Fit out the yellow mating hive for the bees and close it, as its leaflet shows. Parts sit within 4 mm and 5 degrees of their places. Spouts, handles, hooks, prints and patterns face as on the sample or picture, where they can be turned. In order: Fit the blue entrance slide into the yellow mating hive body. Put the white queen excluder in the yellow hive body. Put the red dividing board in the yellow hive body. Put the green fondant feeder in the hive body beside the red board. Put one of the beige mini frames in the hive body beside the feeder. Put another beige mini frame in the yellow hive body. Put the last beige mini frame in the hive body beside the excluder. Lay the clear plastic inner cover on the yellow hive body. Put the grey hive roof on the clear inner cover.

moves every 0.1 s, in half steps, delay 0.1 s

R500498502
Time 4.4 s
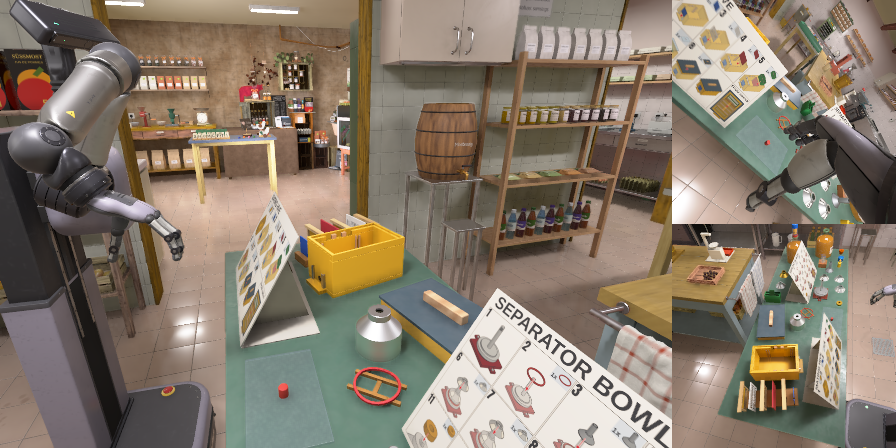C520 R418562382500600500598500521081t513490603i518589604m503590605r489590602e388488441

R500494502
R500482502e500482500
R500464502e500464500
R500444502e500450500
R500434502e498444501
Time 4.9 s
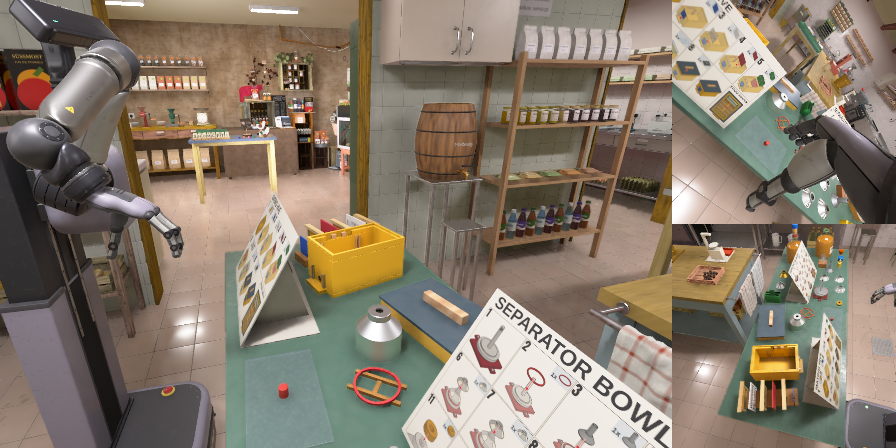C520 R418559382500600500598500521081t513490603i518589604m503590605r489590602e388486441

R500434502e498444501
R500438502e498444501
R500442502e500446500
R500444502e500446500
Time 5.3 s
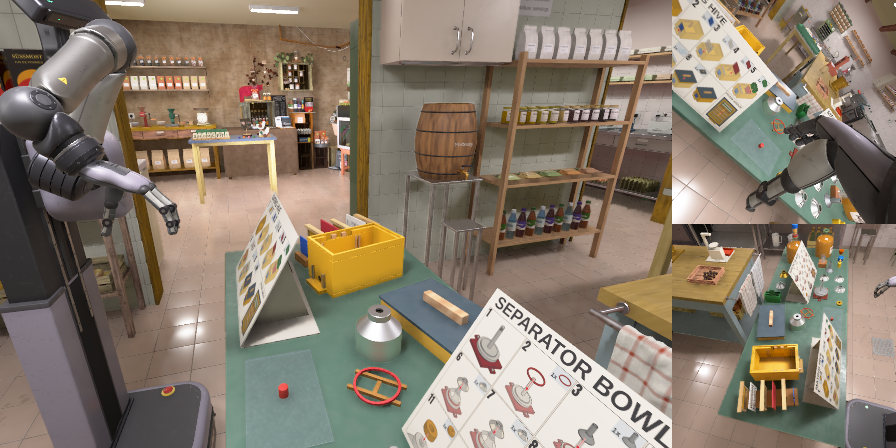C520 R418549382500600500598500521081t513490603i518589604m503590605r489590602e387477441

R500448502e502446499
R497456503e503446495
R497472503e503460495
hold
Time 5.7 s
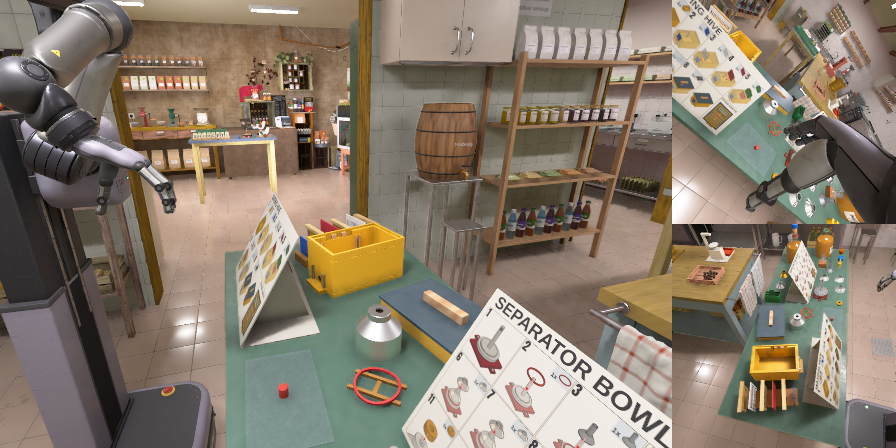C520 R418541382500600500598500521081t513490603i518589604m503590605r489590602e387468441

hold
hold
hold
B500499502
B500496508
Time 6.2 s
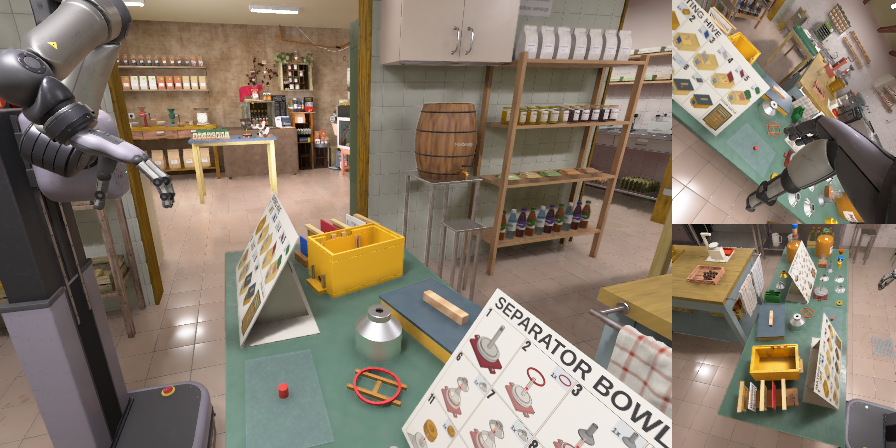C520 R418539382500600501598500521081t513490603i518589604m503590605r489590602e388465440

B499492518
B499487528
B499482538
B499478546
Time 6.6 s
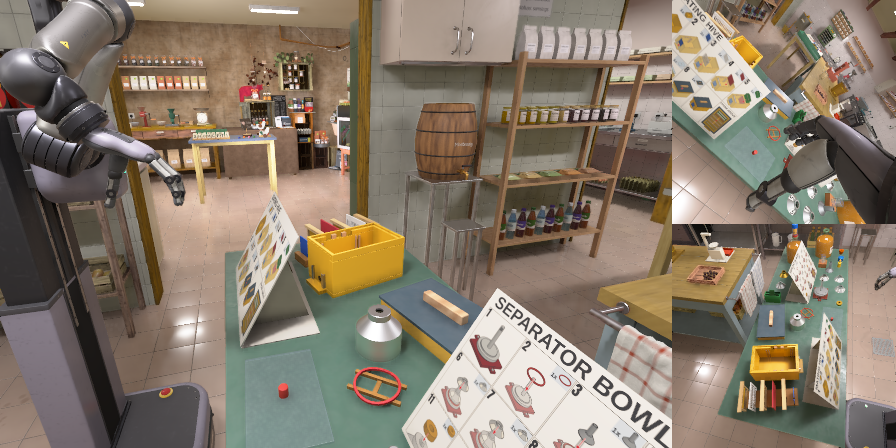C520 R422539384500600500597500526081t513490603i518589604m503590605r489590602e390465440

R502500500 B499474554
B499471562
B500468568
B500466573
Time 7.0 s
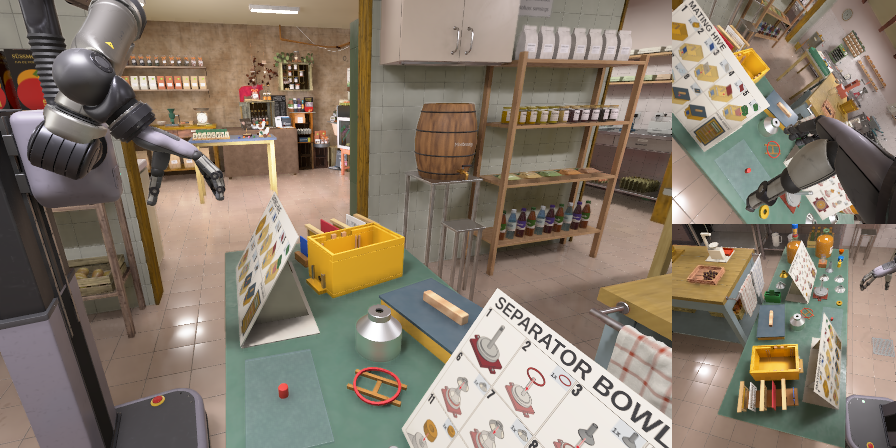C520 R438539389500600500591500541081t513490603i518589604m503590605r489590602e396465440

B500464576
B499463579
B499463580
B500463580
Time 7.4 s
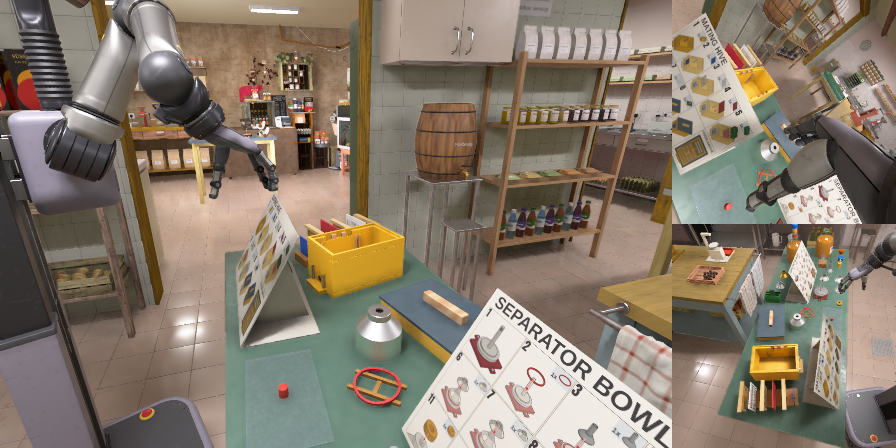C520 R458539402500600500580500561081t513490603i518589604m503590605r489590602e405465442

B500463579
B499464577
B499466572
B500469567
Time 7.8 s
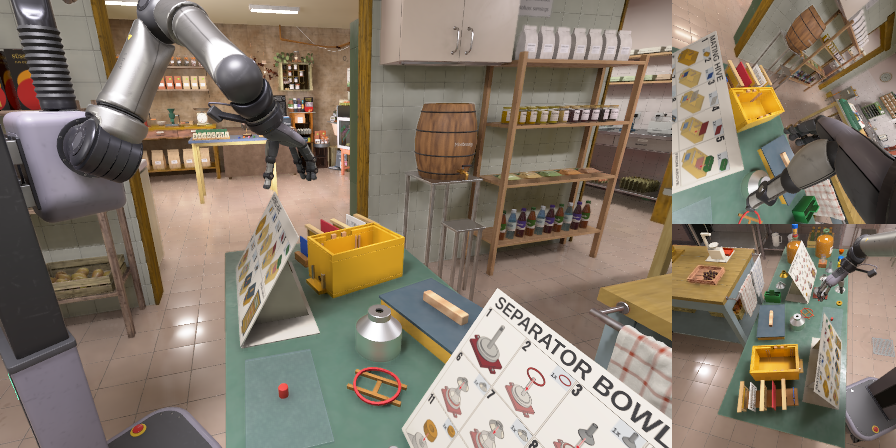C520 R475539419500600500563500578081t513490603i518589604m503590605r489590602e414465446

B500472561
B499475554
B499479545
B499483536
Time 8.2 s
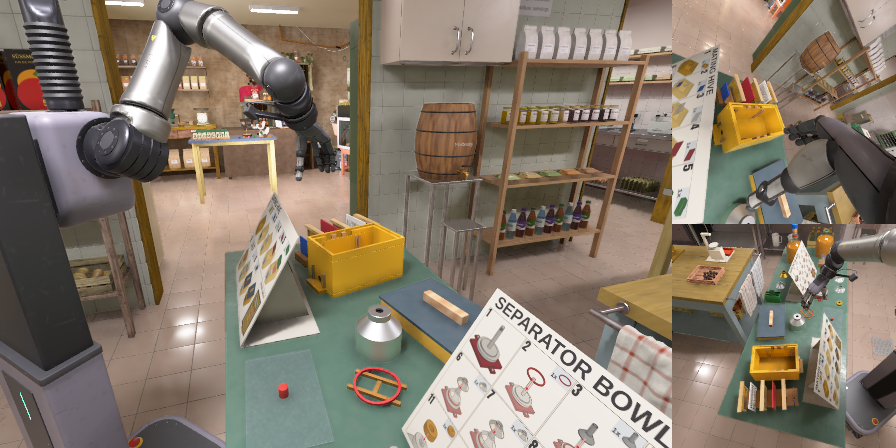C520 R485539436500600500547500588081t513490603i518589604m503590605r489590602e420465451

B499487527
B499492518
hold
hold
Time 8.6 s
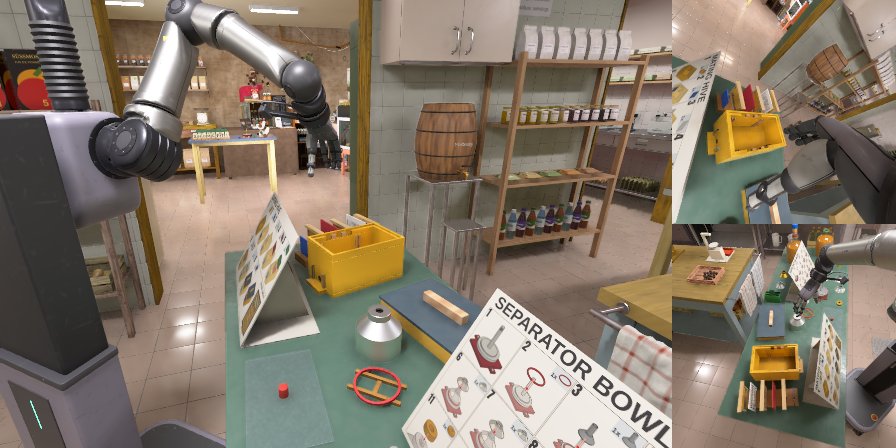C520 R488539444500600500539500592081t513490603i518589604m503590605r489590602e423465453

hold
hold
hold
hold
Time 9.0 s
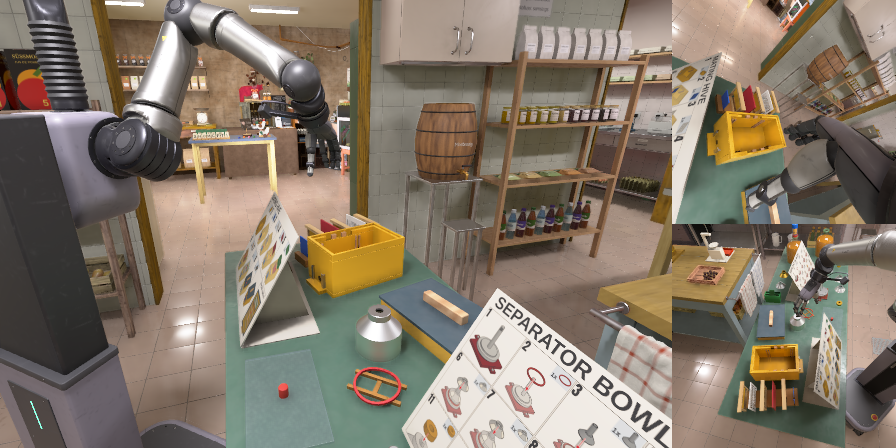C520 R488539444500600500539500592081t513490603i518589604m503590605r489590602e423465453

Ri499500500m500496500r500499500
Ri498500500m500476497r500485501
Ri496500500m501455480r501459492
Ri496500500m502456466r502448467
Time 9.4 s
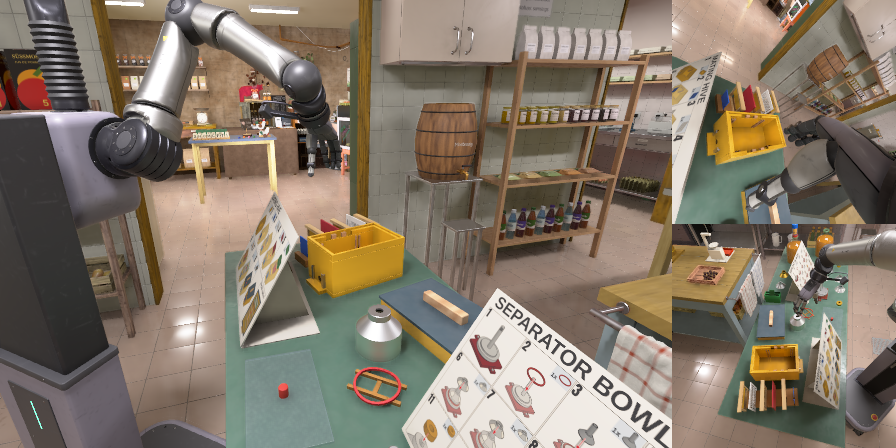C520 R488539444500600500539500592081t513490603i517589604m503581605r489585603e423465453

Rm501474463r502464457
Rr502486467
hold
Rm500499497r500499494
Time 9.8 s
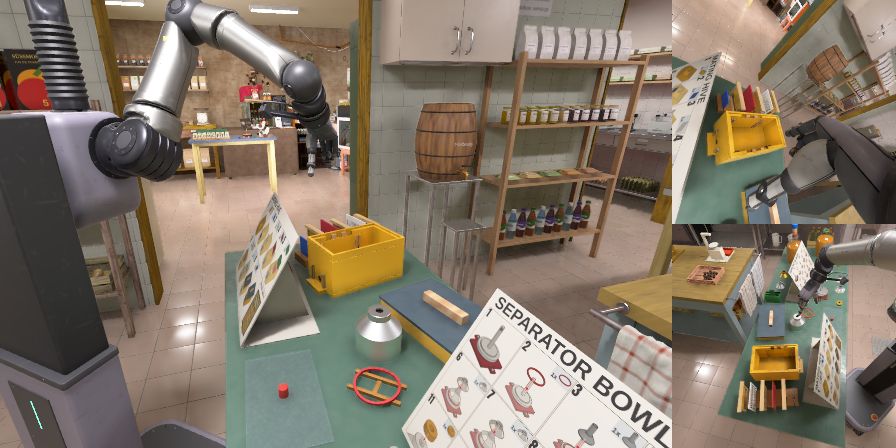C520 R488539444500600500539500592060t513489603i513588604m505537566r492534562e423465453

R498500501t500503501i500497501r500500496
R495508503500510500500t500504501i500495501
R495520505498520500500t500504501i500495501
R495534505498532500500t500506501i500496500
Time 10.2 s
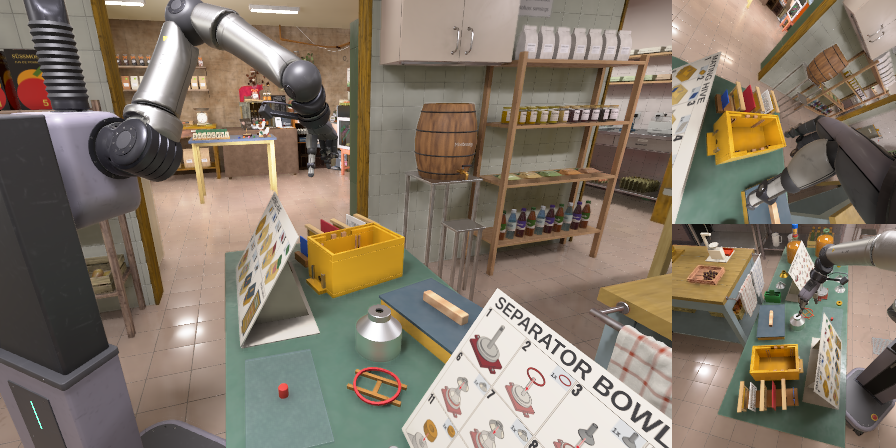C520 R488540444500600500540500592056t513492604i513584605m505536563r492534556e423465453

R496546507498542500500t500506500i500500499
R496554507500548500500i500502499
R496558507500552500500i500503498
R496558507498552500500i500503498
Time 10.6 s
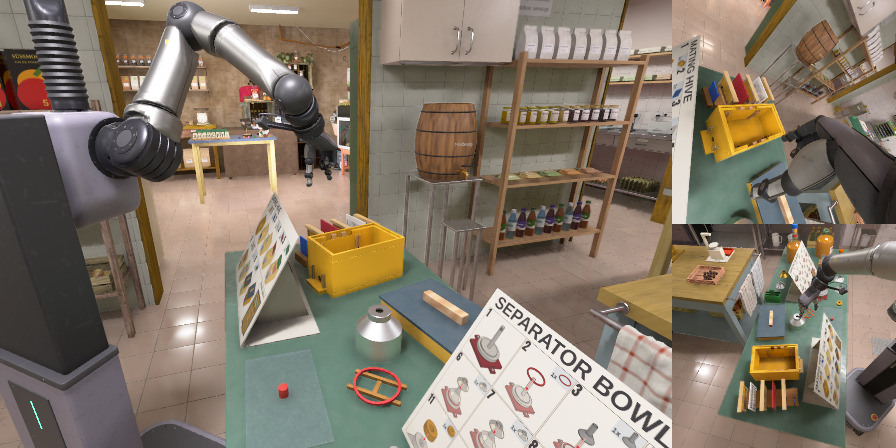C520 R488546445500600500558501581045t513499605i513577607m505536563r492534556e421468458

R496556509498552500500i500503498
R496556509498552500500t500505501m500500499r500500499
R495556511499552498500t500499500i500506498
R495556513499554498500i500504498
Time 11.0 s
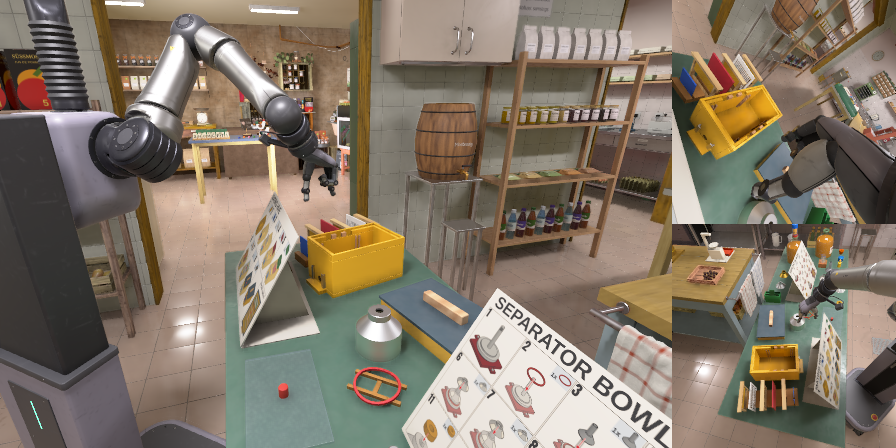C520 R488556446499600499579501561044t513500605i513577607m505536563r492534556e419472465

R494554515498554500500i500503498
R492552517498552500500i500503499
R492550517500552500500i500503498r500500501e482520523
R492550519500552498500i500503498e488504506
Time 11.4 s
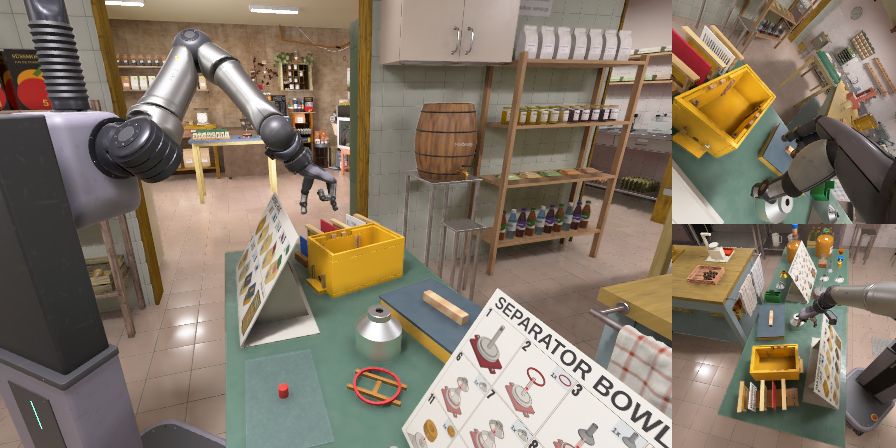C520 R487565449499600498594501535045t513499604i513577607m505536562r492534555e416478472

R491548521500552500500t500504501i500505499e492498500
R489546522498552500500t500513501i500495501m500500499r500500498e490506508
R489544528498552500500t500523500i500484501m500500497e489512514
R486540532498552500500t501525498i501478501r500500497e491510512
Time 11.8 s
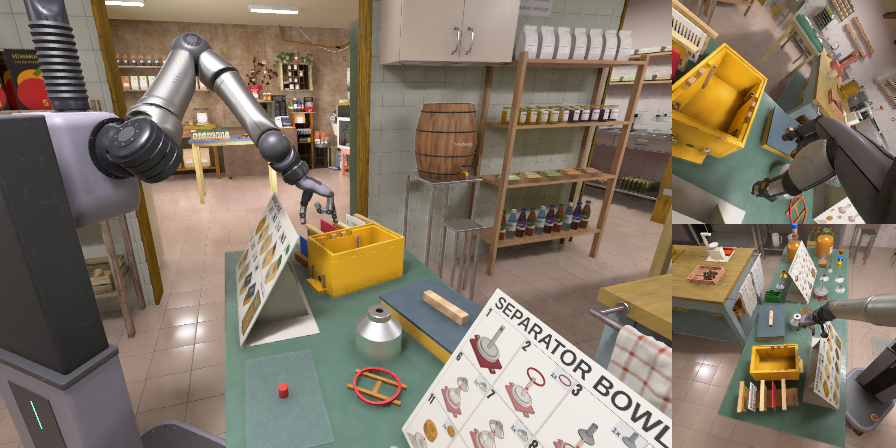C520 R486573452499600498600501507041t513503605i513578607m505536562r492534555e415479474

R486538536498552500500t500488499i500511497m500500502r500500501e499506506
R485534540500552500500t499482499i499514497m500500502
R484532543500552500500t499480499i499515497m500500502
R481530547498552500500t500491499
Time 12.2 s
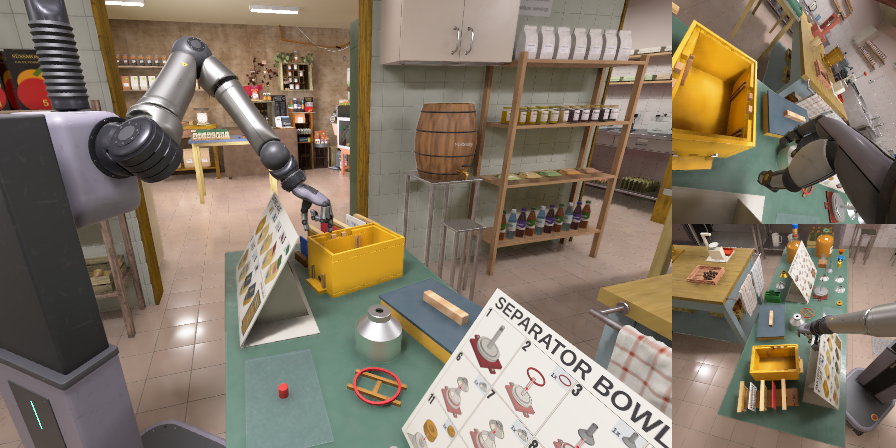C520 R484580457498600498598501478035t513508605i513575607m505536561r492534555e414480475

R480530549498552500500
R479530546498552500500e529510500
R482532543500552500500
R484538535500552500500
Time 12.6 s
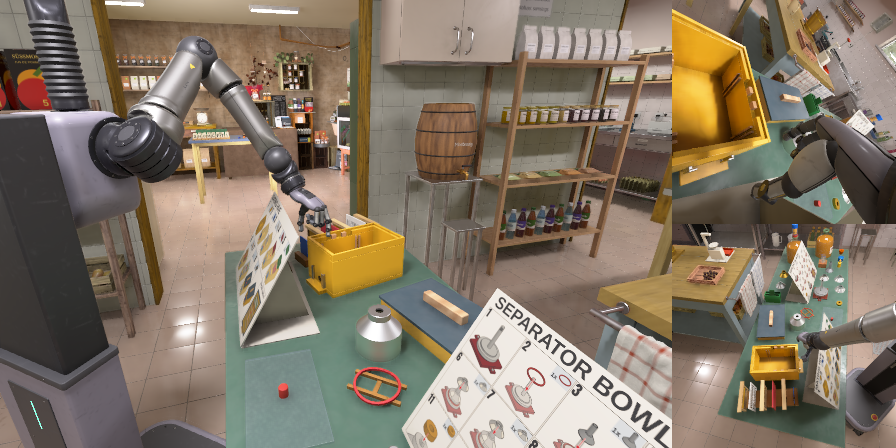C520 R482585465498600498587501451047t513499604i513579605m505536562r492534555e417480474

R489542528500552500500
R494548519498554500500
R495552511498552500500
R499548504498546500500
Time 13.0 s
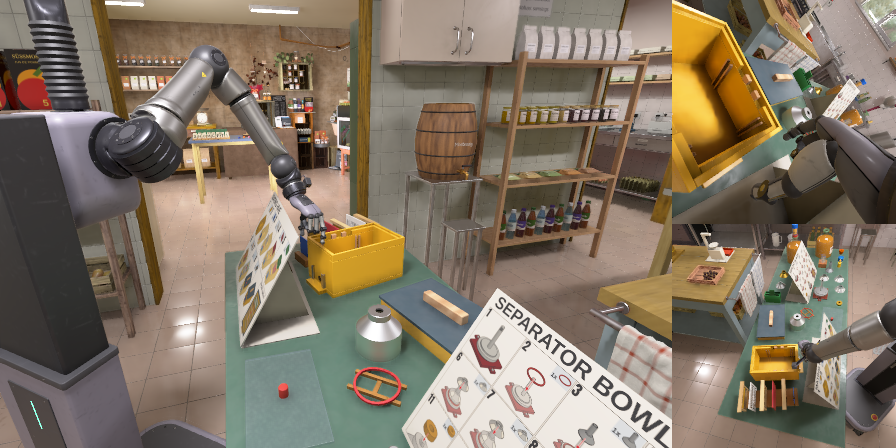C520 R480592470497600498569500428047t513498604i513580605m505536562r492534555e423486477

R498542501500538500500
R498526500500524500500
R498514500
hold
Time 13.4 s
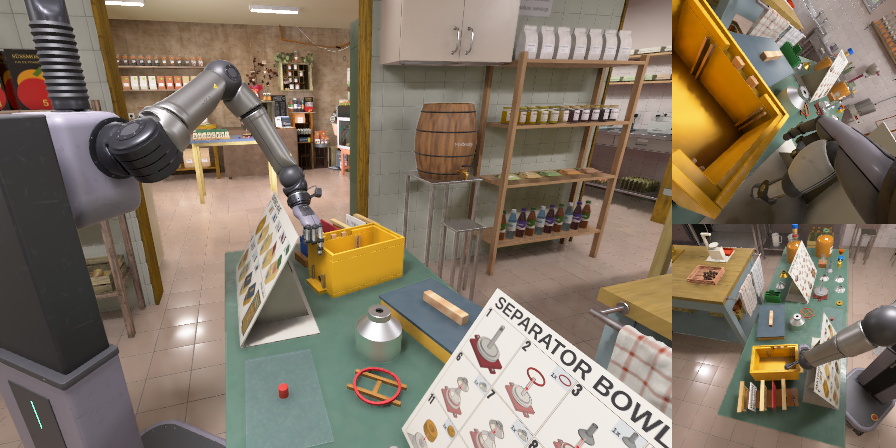C520 R480599471497600498551500414047t513498604i513580605m505536562r492534555e429492479

hold
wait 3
R496496499
hold
hold
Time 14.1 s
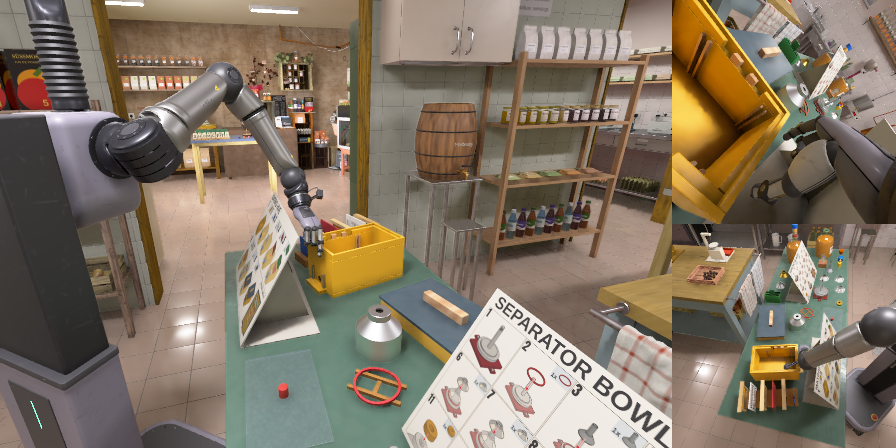C520 R480599471497600498549500413047t513498604i513580605m505536562r492534555e429493479

hold
R507498504503502497500
R518498510503502495500
R533498518504504493500
R544498525503504495500
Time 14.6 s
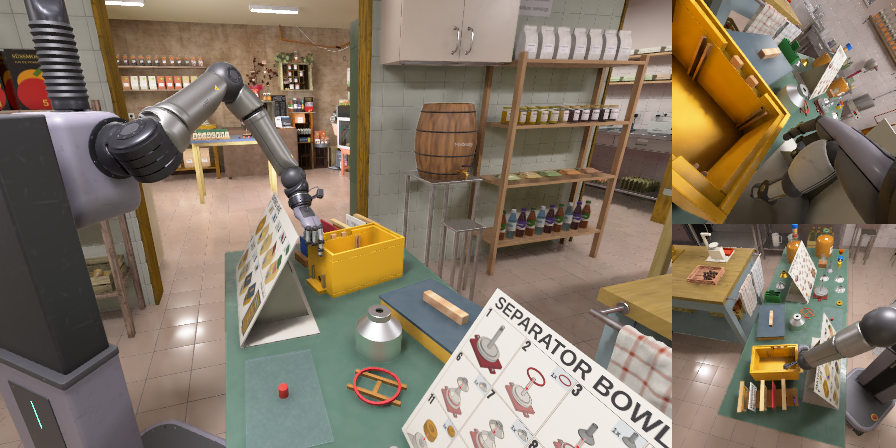C520 R481599471498600499549500413047t513498604i513580605m505536562r492534555e429493479

R555498529503506497500
R569498537502508499500
R579500541500508500500
R579498541500510500500t505501501
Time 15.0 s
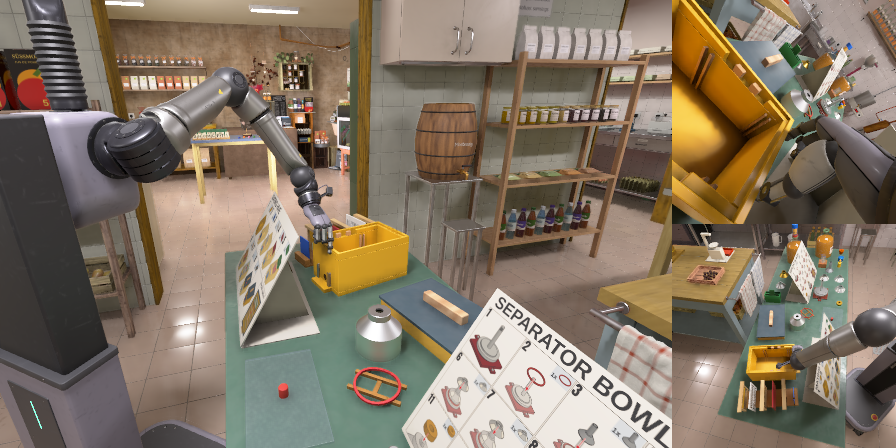C520 R489599475500600500546500411047t509498604i512580605m505536562r492534555e434497479

R572498535i502500501
R559498528500508498500t507501501
R541498520t508501501
Rt506501501
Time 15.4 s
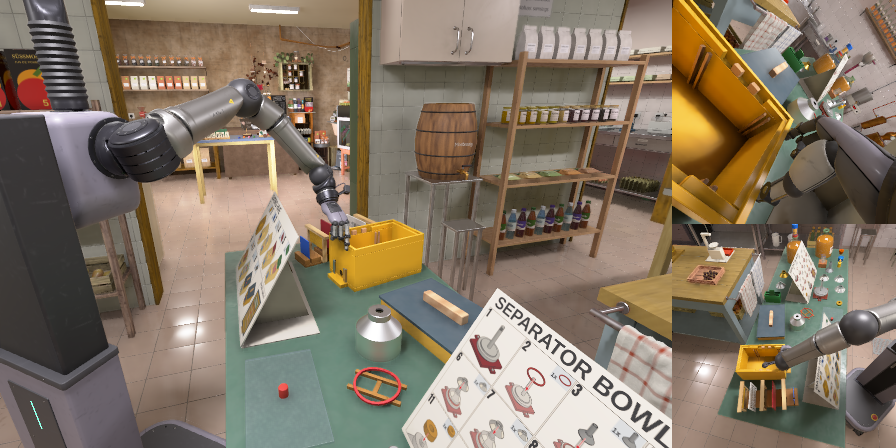C520 R500599481500600500542500409047t509498604i513580606m505536562r492534555e441503478

Rt504506501i500495501
Rt503512501i500489501m500500498r500500498
Rt503519500i500482500m500500497
Rt503517500r500500497
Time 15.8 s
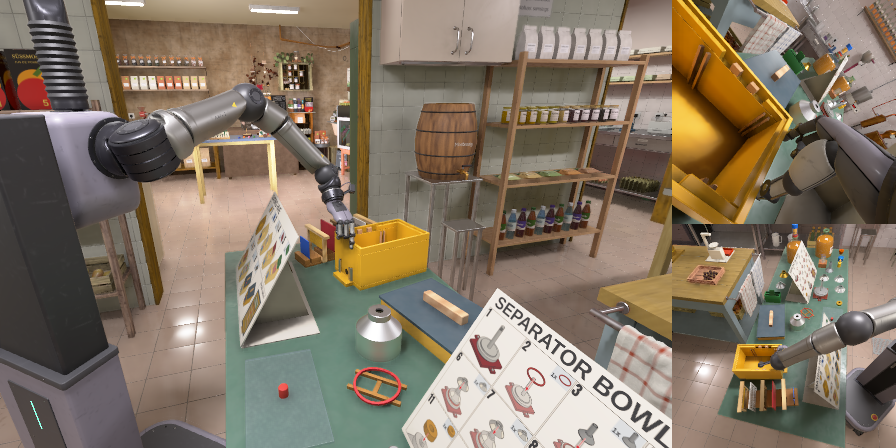C520 R503599482500600500541500409042t510502605i513575607m505536561r492534555e443505478

R488496499t503507500i500496499m500500497
R465492500t503497500i500505500r500500498
R441490517502496499500t502493500i500509500m500500497r500500498
R422490545503492497500t500493499i499507499m500500505r500500504
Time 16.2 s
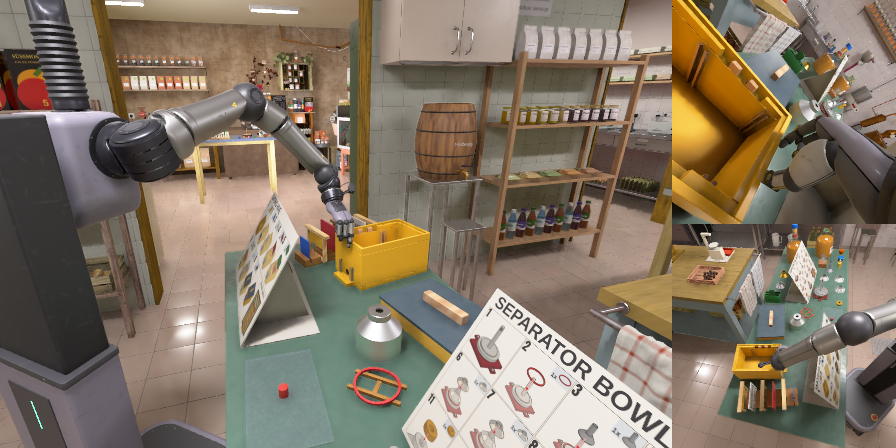C520 R502599482500600500541500409024t512514605i513565606m505536558r492534552e442504478

R414494570505490495500t500488499i500511499
R435496561503492495500
R461498536
hold
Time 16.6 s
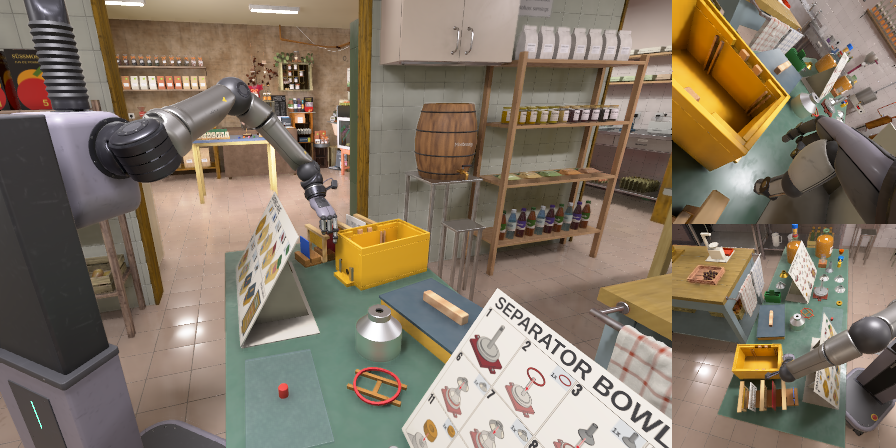C520 R490598491503600502545501411043t513502604i513577605m505536562r492534555e432501482

hold
hold
R481498518500498498500
R462498540503494497500
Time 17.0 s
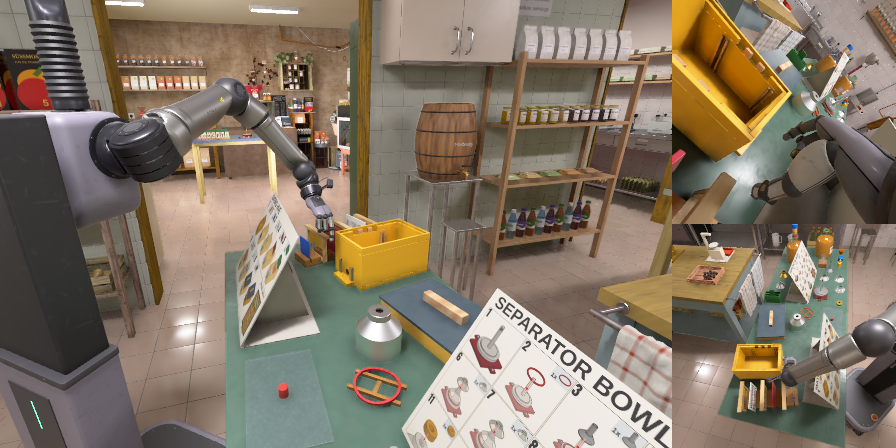C520 R488598493503600502545501411046t513499604i513579605m505536563r492534556e430501483

R438500566503490495500
R421502582506488491500
R421514584510490484500
R429526574514492476500e435528524
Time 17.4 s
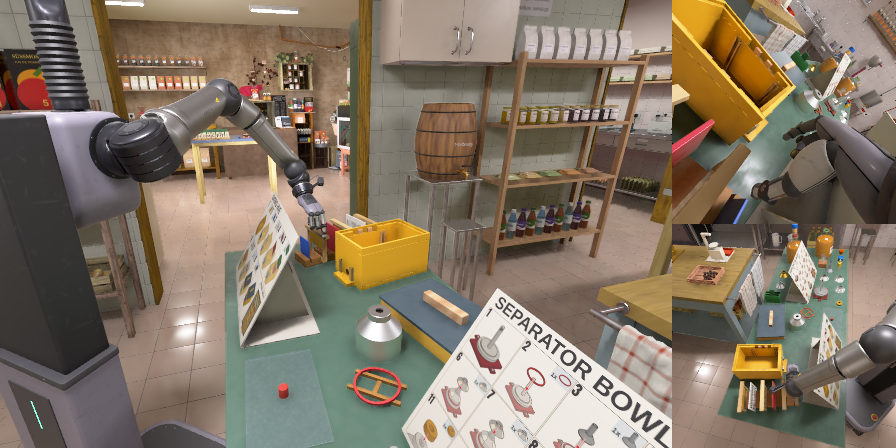C520 R481598501506600504549501413046t513499604i513579605m505536563r492534556e424502485

R446532555514496475500e448530519
R463532537514498476500e460526513
R477522521
hold
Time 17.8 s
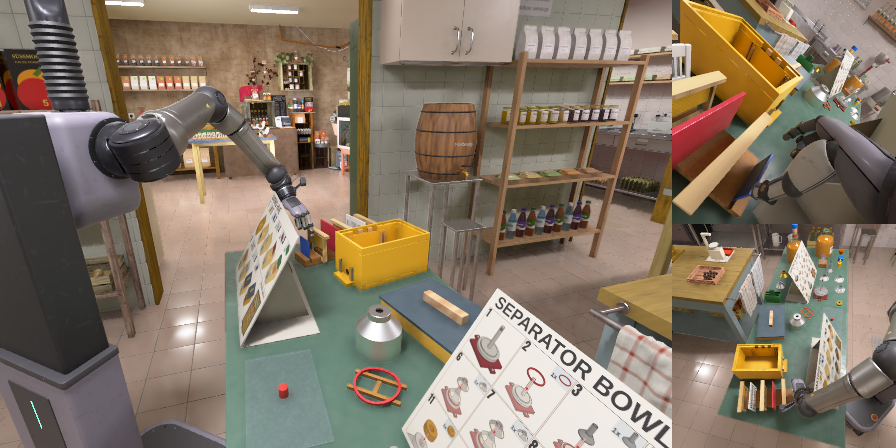C520 R472603512518598511552500414046t513499604i513579605m505536563r492534556e415507489

hold
R498500500500500498500
hold
hold
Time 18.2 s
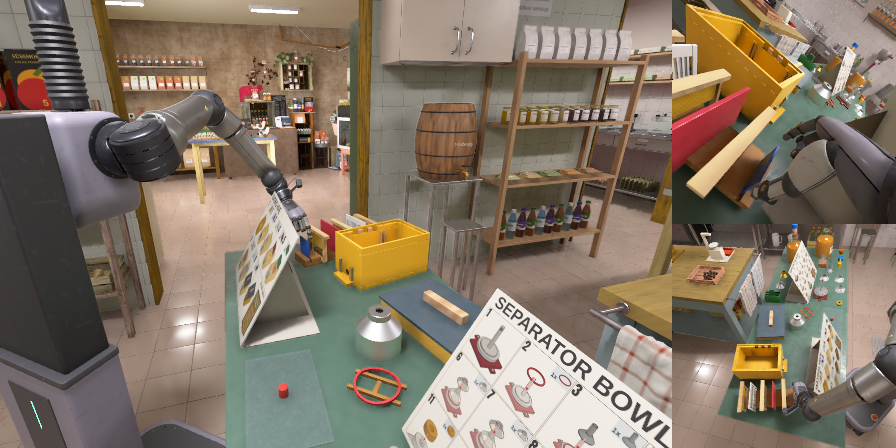C520 R471604513521597513552500415046t513499604i513579605m505536563r492534556e413508489

hold
R498508500
R499520498t500505500i500495500
R498534500t500513500i500488500
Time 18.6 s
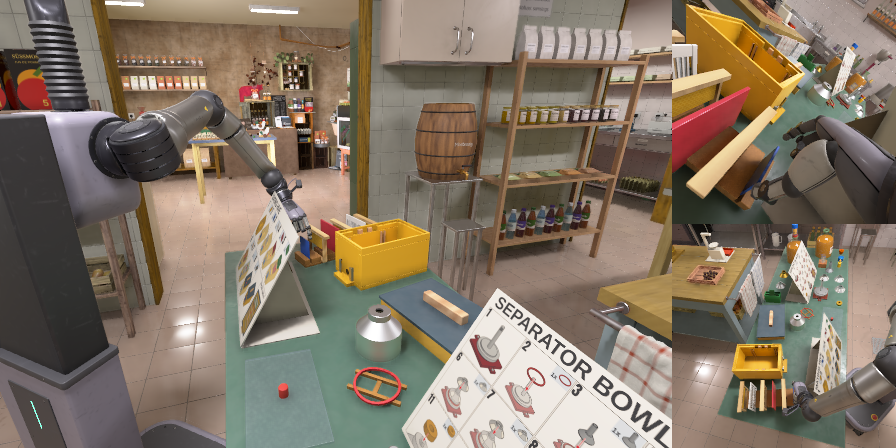C520 R471605513522597513552500415046t513499604i513579605m505536563r492534556e413508490

R498538500t500513500i500488500
R498530500t500504500i500497500m500500499r500500499
Rt500507500i500493500m500500498r500500498
Rt499508500m500500497r500500497
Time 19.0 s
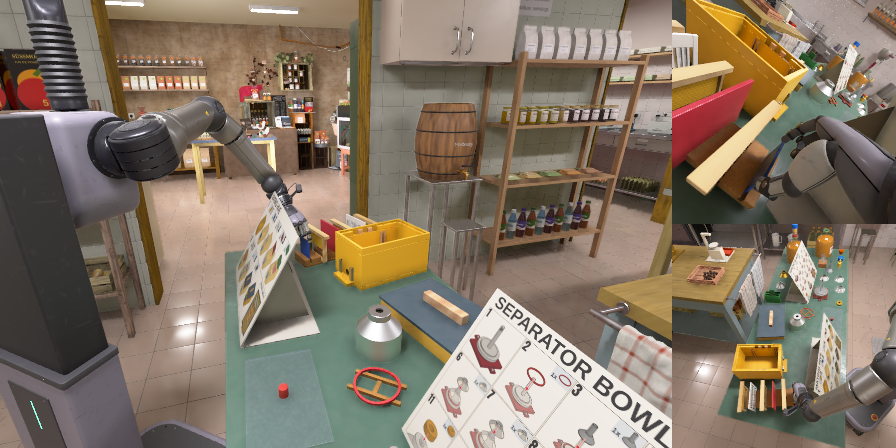C520 R470609513522597513552500415038t513505604i513574605m505536562r492534555e413512490

Rt499510500i500490500
R499506498t499511500i500488500m500500497r500500498
hold
R499496498i501488500m500500497r500500498
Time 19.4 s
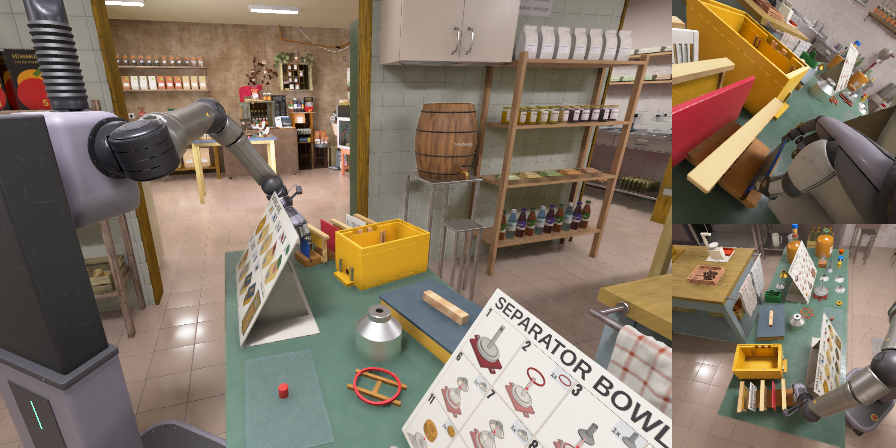C520 R471610513522597514552500415037t513505604i512573605m505536559r492534552e414513490

R500476498498502501500
R506454493494502509500i501489500m500500497r500500498
R516434483489502520500
R532428458487500528500m500500498r500500498
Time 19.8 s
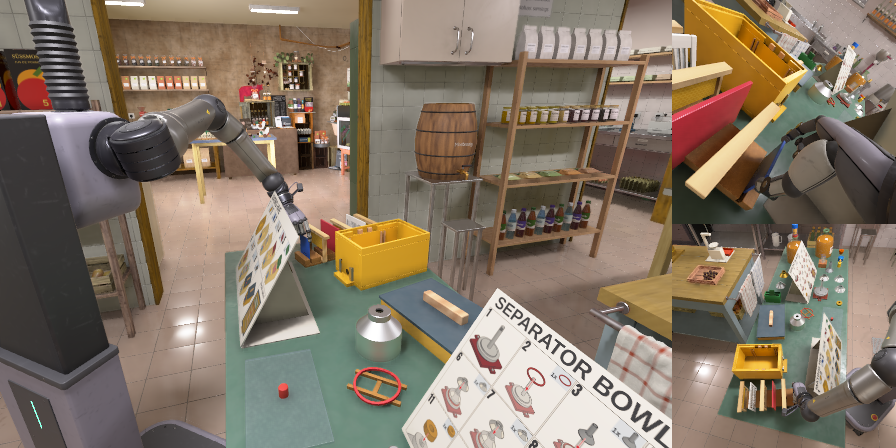C520 R471606513520597511551500414037t512505604i513573605m505536555r492534550e414511490

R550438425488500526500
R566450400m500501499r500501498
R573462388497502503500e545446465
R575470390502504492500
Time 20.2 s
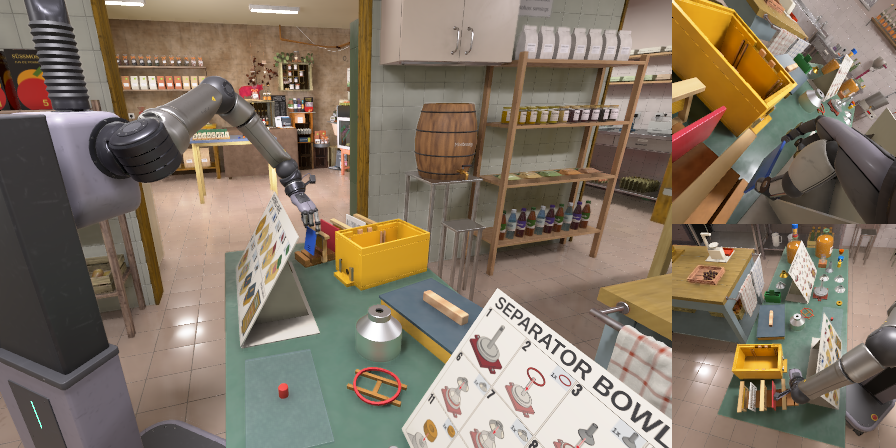C520 R479597501507600506551501414038t512505604i513573605m505537554r492534548e422500485

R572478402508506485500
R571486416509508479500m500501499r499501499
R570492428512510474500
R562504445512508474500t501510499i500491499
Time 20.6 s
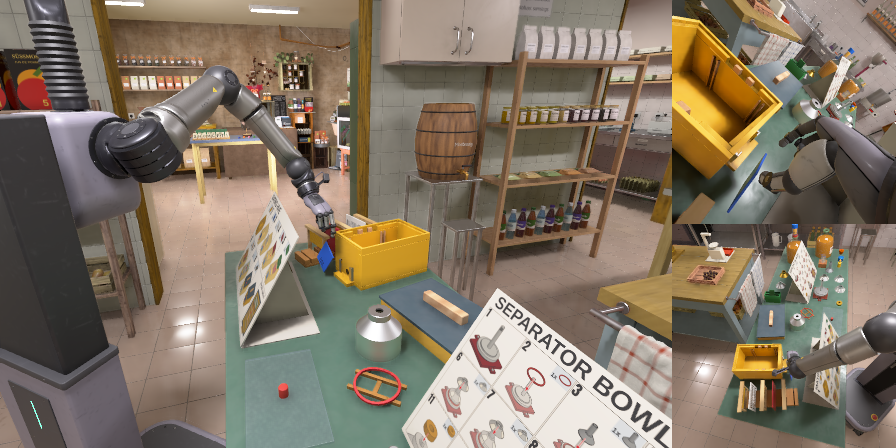C520 R492594486515598509549501413024t513514604i513564605m505538553r491535547e427495481

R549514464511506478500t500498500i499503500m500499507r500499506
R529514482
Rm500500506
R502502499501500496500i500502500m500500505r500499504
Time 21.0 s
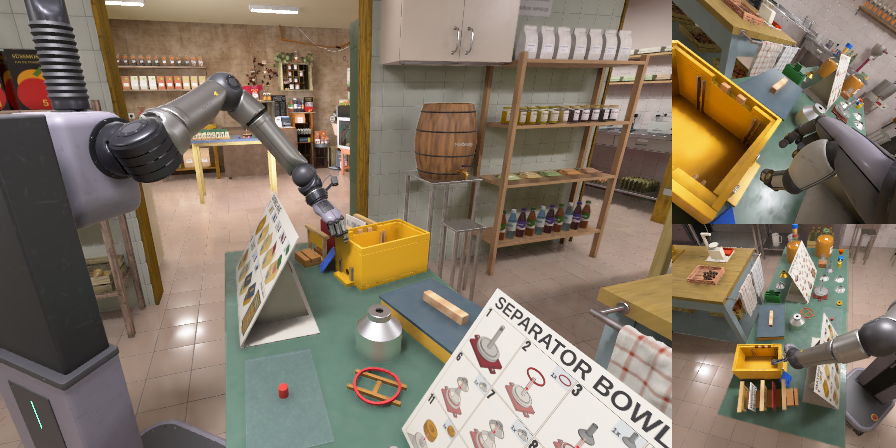C520 R500596480526596514546500411024t513514604i513565605m505537559r491534552e428499483

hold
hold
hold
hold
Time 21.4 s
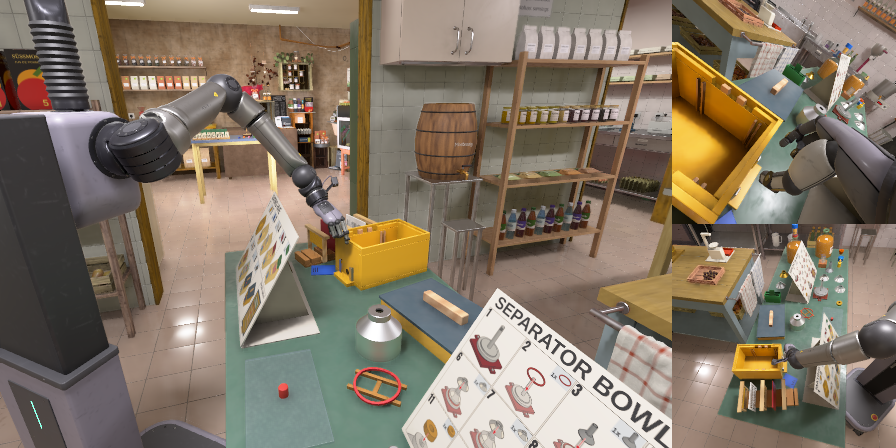C520 R500596480527595514546500411026t512513604i513566605m505537563r491534555e427499483

R491500504504500507500
R482504508511500515500
R473508512519500523500
R464510514526500531500
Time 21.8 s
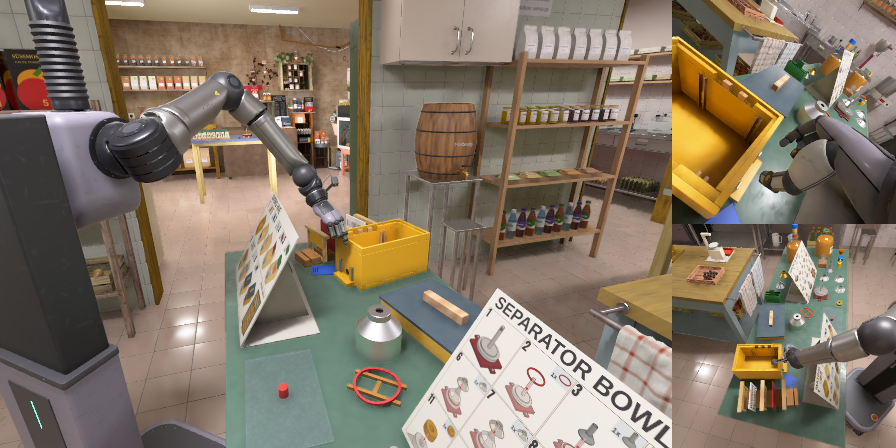C520 R499597481523596517545505411026t512513604i513566605m505537563r491534555e429498482

R459512519529500535500
R456512521530500538500
R458514523530500538500
R458514523531498536500
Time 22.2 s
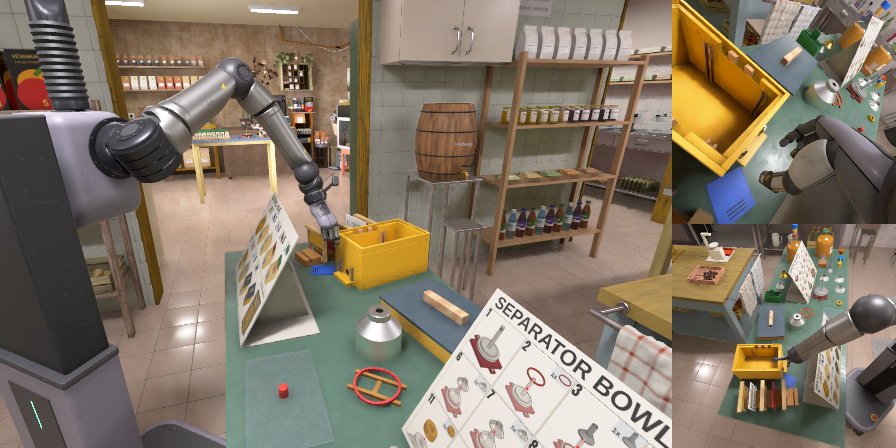C520 R492599484505595532542527413026t512513604i513566605m505537563r491534555e437491474

R456514523531498536500
R456514521530500538500
R456516521530500538500
R458516521530500538500
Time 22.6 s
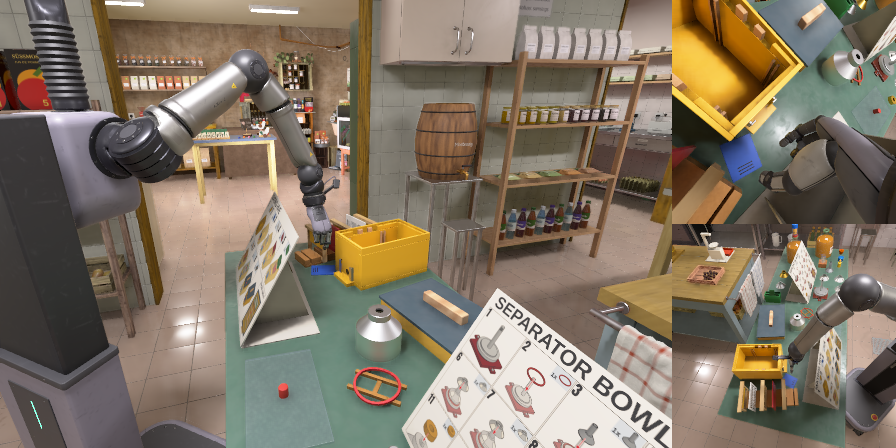C520 R485601489486587547535549420026t512513604i513566605m505537563r491534555e448488463

R462514520526500531500
R470510516521500525500
R479504510513500515500
hold
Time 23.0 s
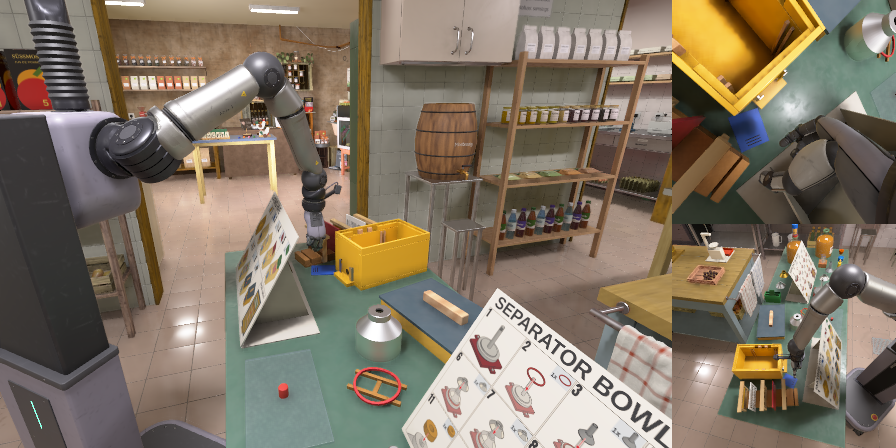C520 R479603492472576558525565428026t512513604i513566605m505537563r491534555e458491453

R493500503503500503500
hold
hold
hold
Rt504502501i500503500
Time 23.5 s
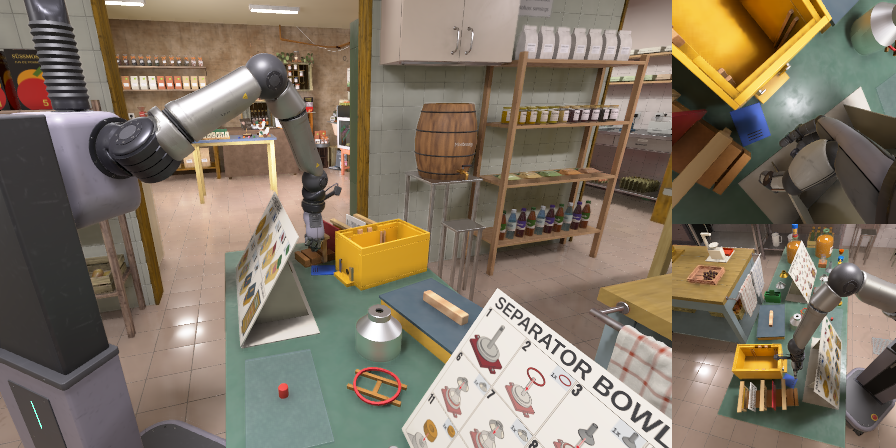C520 R478603493470574560523567429026t512513604i513566605m505537563r491534555e460492451

Rt524513499i501516499m500501513r500500506
Rt541532489i504535492m498522537r499507528
Rt540548474i507544482m498566537r496541545
Rt517556463i507534480m499583512r494578526
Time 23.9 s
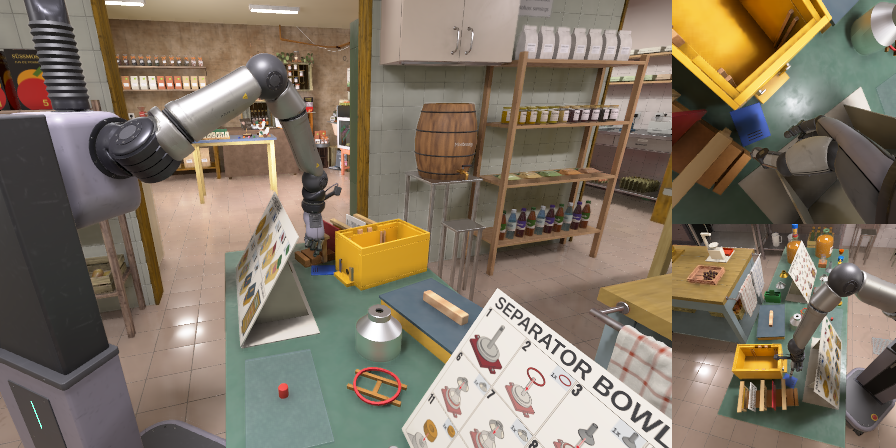C520 R478603493470574560523567429024t546532600i515592602m504546592r491535575e460492451

Rt493546467i506519485m501568484r495576499
Rt487527480i503508492
Rt491510493i502502498m500510491r500513492
Rt496498504i502495505m500481513r501496503
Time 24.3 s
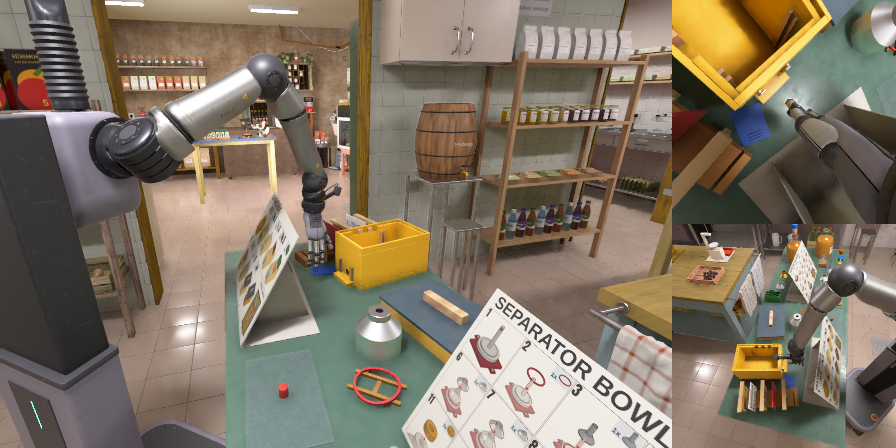C520 R478603492470574560523567429025t551585563i522619583m504626588r485616587e460492451

Rt494490512i502484513m500433515r503459515
Rt487485514i502480515m501411482r505423495
Rt482483513i501484510m501434451r505428461
Rt485492504i501492505r506459452
